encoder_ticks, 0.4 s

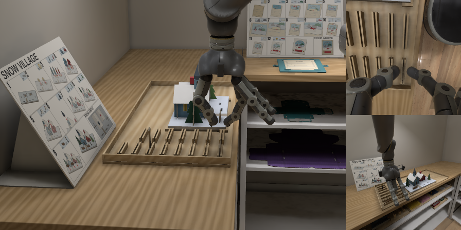R joints -69 49 -53 114 -111 -54 1, 502 216 93, 1 -1 -100, -100 6 -1, 13, tips 0 -19 176, 30 125 157, 0 17 178, -30 120 161. Torso joints 798. Base. Camera 524 1552 531, 7 -95 -31, -100 -7 -2
1265,2602,1444,3346,785,1433,2063,13,0,-19,176,30,125,157,0,17,178,-30,120,161,798,0,0,2048

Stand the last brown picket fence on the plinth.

1270,2633,1478,3313,802,1437,2081,13,0,-19,176,30,124,157,0,17,178,-30,122,159,798,0,0,2048
